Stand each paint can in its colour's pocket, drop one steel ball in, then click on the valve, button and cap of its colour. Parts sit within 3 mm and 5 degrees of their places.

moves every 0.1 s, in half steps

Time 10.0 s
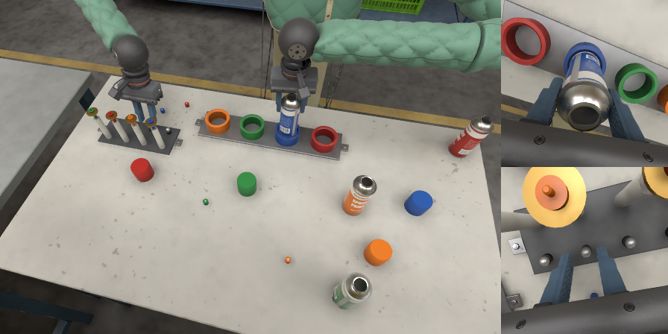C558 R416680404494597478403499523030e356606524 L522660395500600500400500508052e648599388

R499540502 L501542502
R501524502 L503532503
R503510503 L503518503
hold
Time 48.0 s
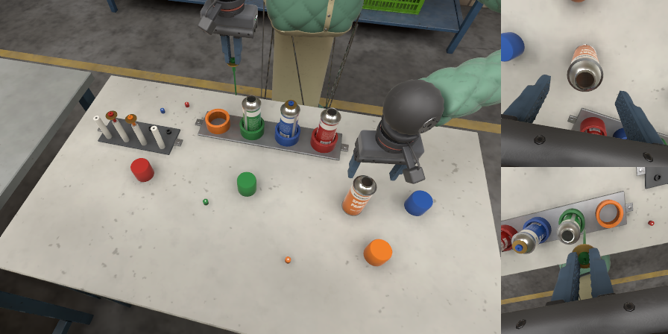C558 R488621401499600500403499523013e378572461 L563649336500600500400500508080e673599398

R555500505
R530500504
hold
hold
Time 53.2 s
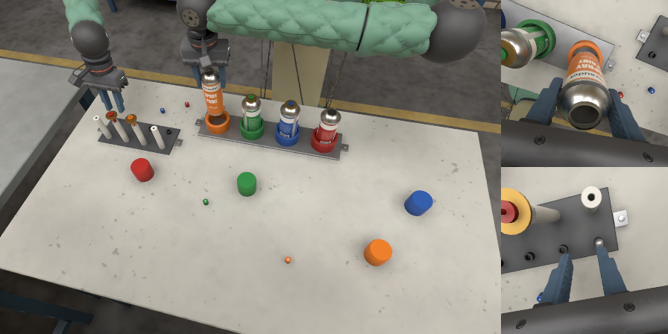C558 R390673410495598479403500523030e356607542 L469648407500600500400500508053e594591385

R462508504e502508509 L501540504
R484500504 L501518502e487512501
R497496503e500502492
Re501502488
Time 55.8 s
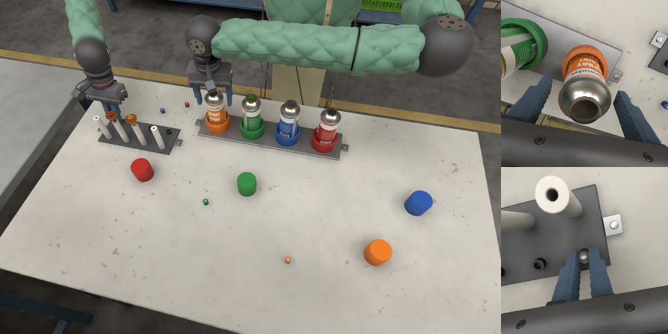C558 R386685411495597478403500523013e356608543 L469662407500600500400500508076e594600385

L501424502
R504486501 L502422494
R504470501 L501440480
R514450502502500501500 L500472454500500500460
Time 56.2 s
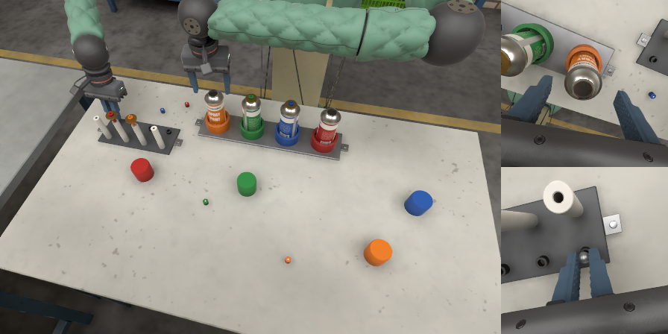C558 R387682411495597478403500523013e356608543 L469649404500600500400500508076e594593385

R537434500504500499500 L497506429500500500460
R565428497506500500500 L496530408500500500460
R590434496509500498500 L495542397500500500460
R602446497509500498500 L496548399500500500479
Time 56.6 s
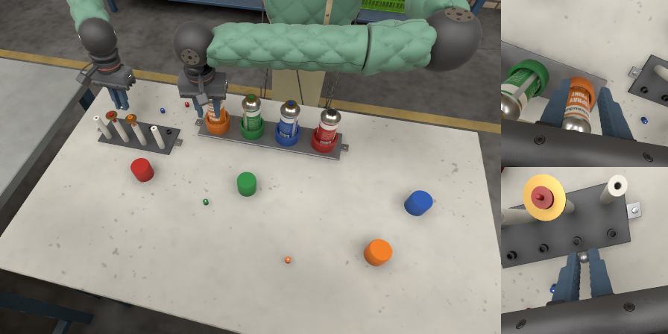C558 R401669410496598483403500523013e356607538 L467656385500600500400500508031e595596385

R610452499507500498500 L494550401
R612454500507500498500 L494550401
R610454499509500496500 L495548403
R611454497509500496500e506472408 L496548401
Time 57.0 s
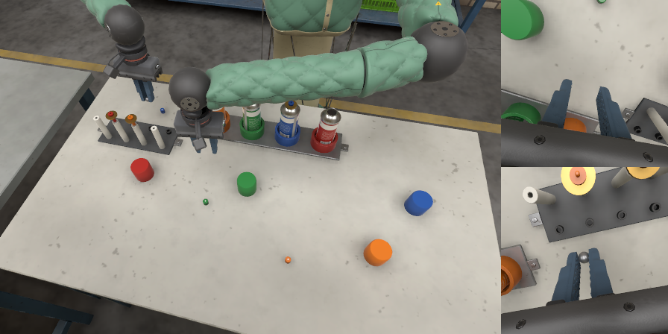C558 R423660409497599489403500523013e356603524 L466666364500600501400500508032e592603385

R613456498507500498500e509464405 L495548399
R613454498507500498500 L495548405
R615454498509500498500 L497544414
R613454498509500496500 L498532433
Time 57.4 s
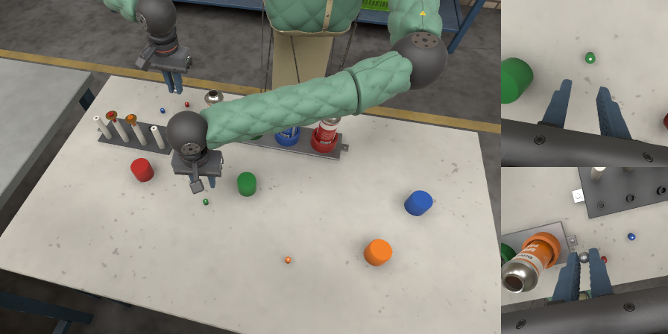C558 R446652408498600494403499523013e358596504 L465676345500600501400500508032e586609386

R613454498507500498500 L498520456
R604462498507500498500e529464402 L498508479
R594474499507500498500e531466411 L500500494
R566492500505500497500
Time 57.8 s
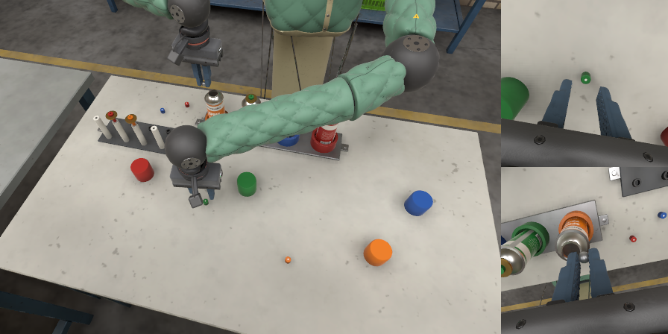C558 R466645408499600499403500523013e364588484 L464679340500600500400500508032e582610387

R537508502502500499500
R516512502
hold
hold
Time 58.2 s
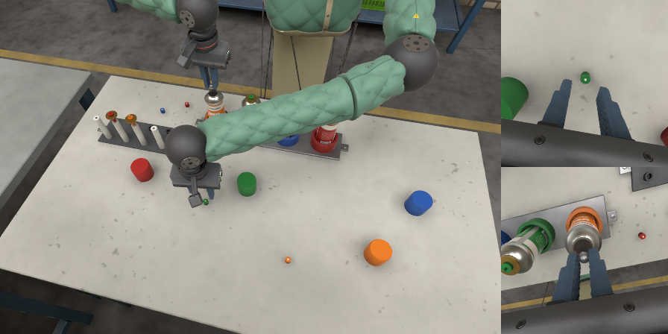C558 R469648408500600500403500523013e366588480 L464679340500600500400500508032e582610387

hold
hold
hold
hold
R501498502
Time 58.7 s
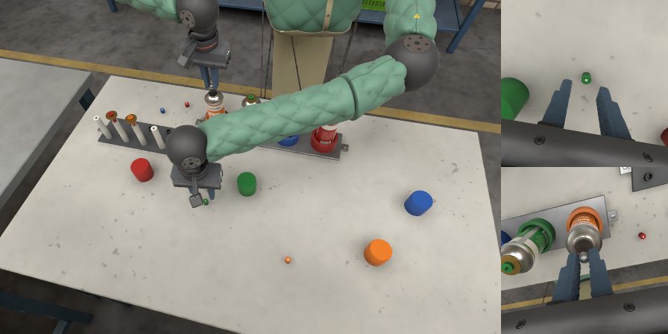C558 R469647407500600500403500523013e366588479 L464679340500600500400500508032e583610387

L501494502
L501494502
hold
hold
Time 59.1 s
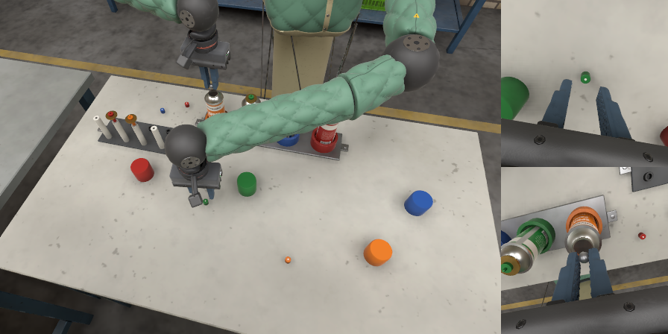C558 R469648408500600500403500523013e366588479 L464679340500600500400500508032e582610387

R504506501 L501508502
R504514501 L499522502
R504518501 L499538502
R503514503 L502544501
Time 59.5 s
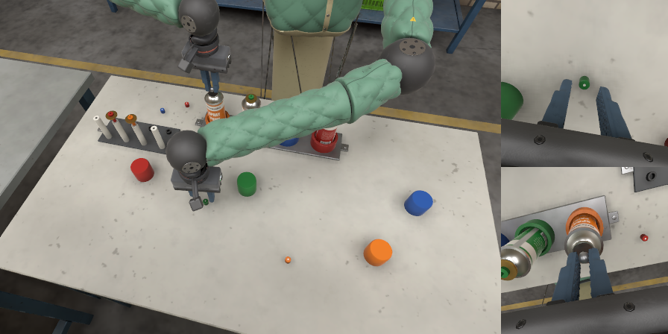C558 R469651407500600500403500523013e366589479 L464684340500600500400500508032e581613387

R503506503 L504536501
L503522503
hold
L501500502
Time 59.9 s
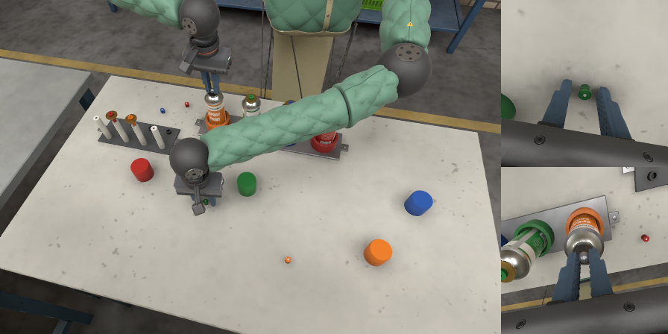C558 R469651408500600500403500523013e366589479 L464689340500600500400500508032e581616387

hold
R501498502500500500513 L501498502500500500468
hold
hold
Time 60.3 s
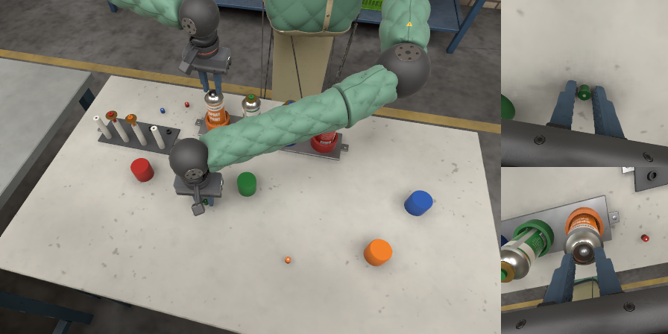C558 R469652408500600500403500523026e366589479 L464689340500600500400500508013e581616387

R504496501
hold
hold
R501490502
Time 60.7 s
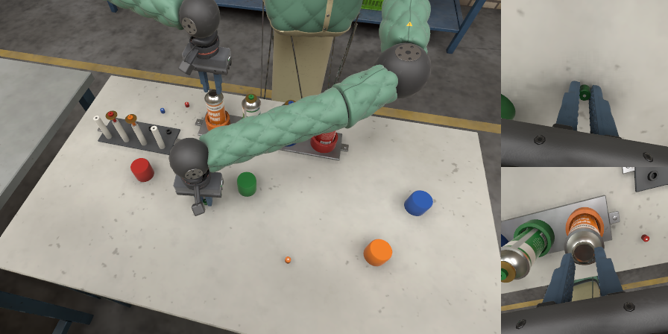C558 R469651407500600500403500523026e366589479 L464689340500600500400500508013e581616387

R499476502
R488466497 L503486503
R469462492 L505468505
R444472485e489502534 L511444520
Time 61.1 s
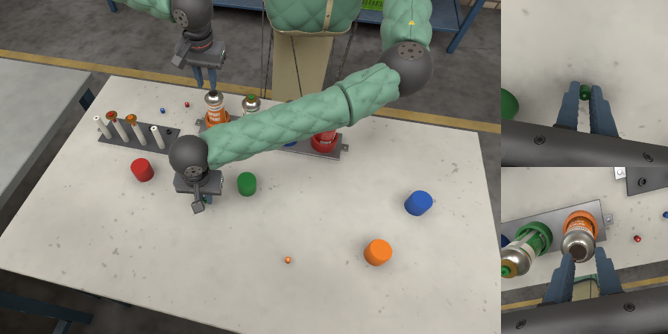C558 R465646406500600500403500523026e365589481 L464686340500600500400500508013e582615387

R419486478e482508549 L521424543
R405500474 L534418565
R400508471 L544422581
R404512472 L548430588
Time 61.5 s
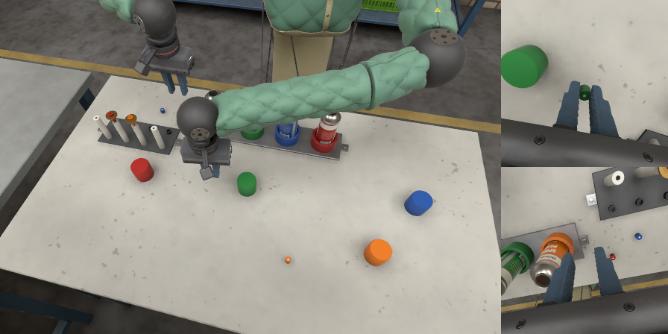C558 R445646400500600500403501523026e361591493 L471670354500600499400500508013e593606385

R404514472 L550434590
R402514471 L551436595
R404512472e493510525 L549438594
R410512473 L549436594
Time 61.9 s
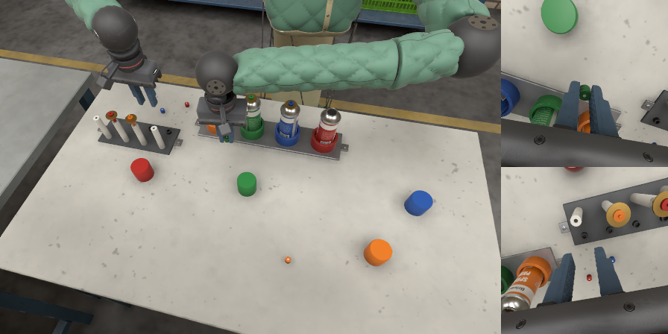C558 R424650394501600500403501523026e359595501 L481658373500600499400500508013e606599384

R421510476 L549436594
R441506482 L551434595e539466502
R461502489 L549436592
R480500497 L545446585
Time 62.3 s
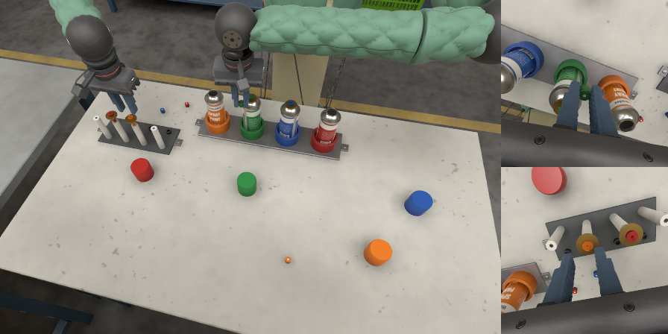C558 R413652390500600500403500523026e358597505 L491645391500600499400500508013e616590384

L541460576
L530480556
L518502534
L508512517
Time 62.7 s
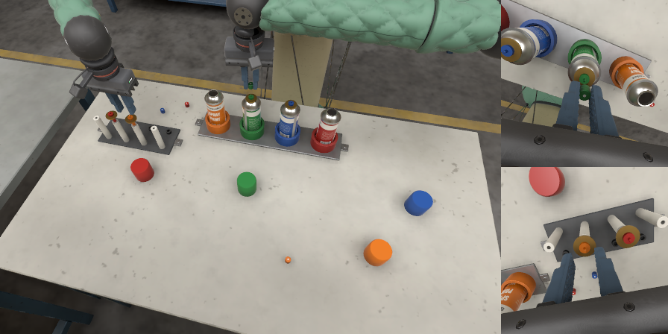C558 R412652390500600500403500523026e358597505 L496643401500600500400500508013e621588385

hold
hold
hold
hold
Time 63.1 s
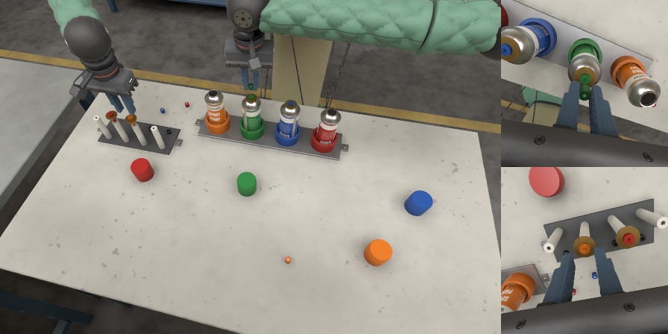C558 R412652390500600500403500523026e358597505 L496643401500600500400500508013e621589385

hold
R502512501 L502508501
R502530501 L502520501
R502536501 L501526502
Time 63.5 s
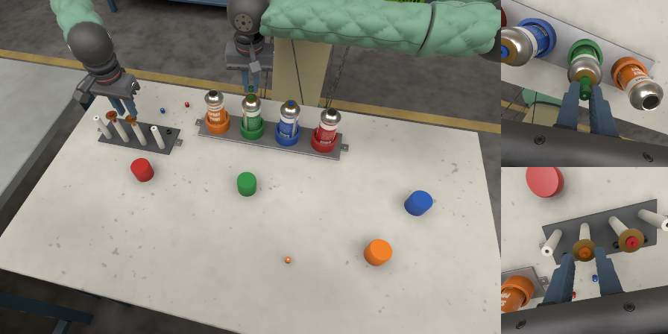C558 R412656390500600500403500523026e358597505 L496646401500600500400500508013e621590384

R501528502 L501524502
R503512503 L501522502
R503502503500500500474 L503520503
L503520503
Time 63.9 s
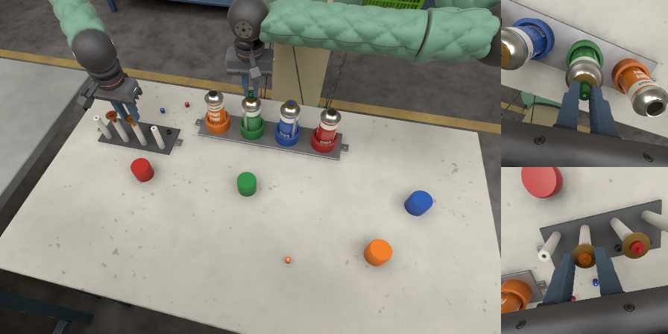C558 R412659390500600500403500523016e358598505 L496649401500600500400500508013e621592384

L503526503
hold
hold
hold
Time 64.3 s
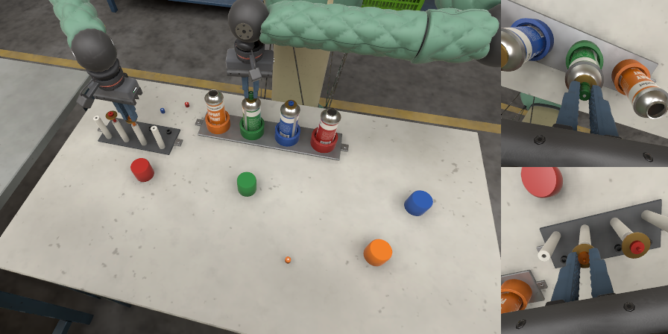C558 R412659390500600500403500523013e358598504 L496651401500600500400500508013e621593384

hold
hold
R501482502 L503506503500500500500
R501462502 L503496503500500500517
R501428502e502484492 L503494503
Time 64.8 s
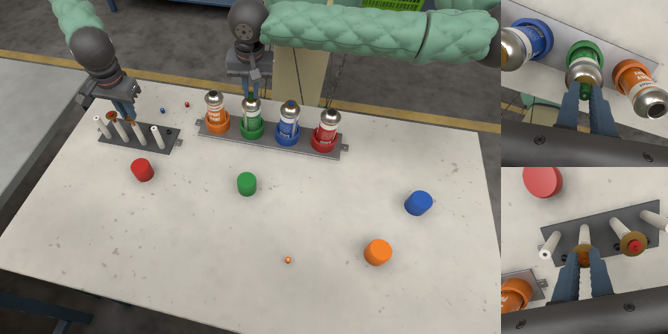C558 R412656390500600500403500523013e358598504 L496651401500600500400500508017e621593384

R504402501e503476488
R505388504e504474486
R507388504e505476483 L503494503
R519400507e506476479 L501480502
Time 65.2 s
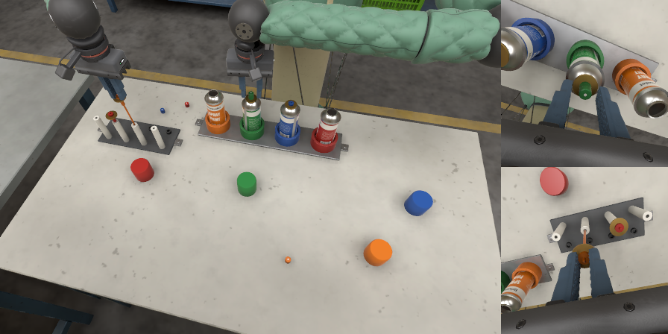C558 R413636390500600500403500523013e358593504 L496650401500600500400500508030e621593384

R536412512e509472474 L500466500
R563430519 L500460492e491484502
R586446528 L502464478500500500540
R599464531 L503486453500500500540
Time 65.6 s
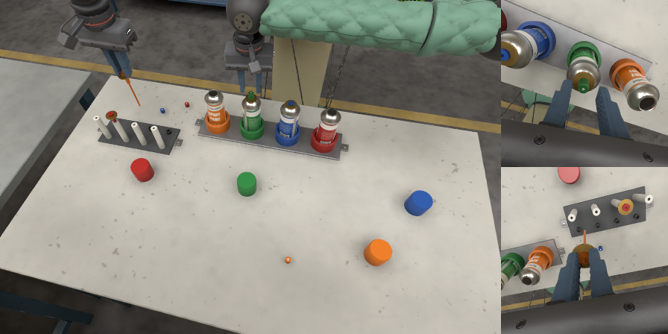C558 R424621394500600500403500523013e360588500 L495643399500600500400500508030e621589385

R605482533 L500518432500500500540
R607494532 L497542414500500500529
R607502532 L496552408
R607506533 L498558408
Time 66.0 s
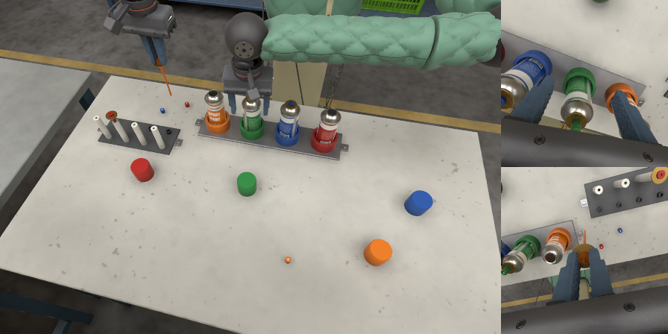C558 R445620400499600500403500523013e362584492 L495650382500600501400500508078e621594384

R606506535e521476448 L498558410
R597506533 L498558410
R579504528 L497554412
R559504520 L499550419
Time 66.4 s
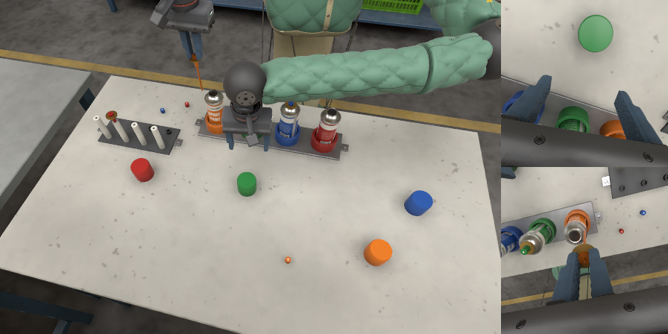C558 R464621406499600500403500523013e366580483 L494663363500600501400500508078e619601384

R536502512 L498544431
R519500507 L497530451
L499518473
L501506488
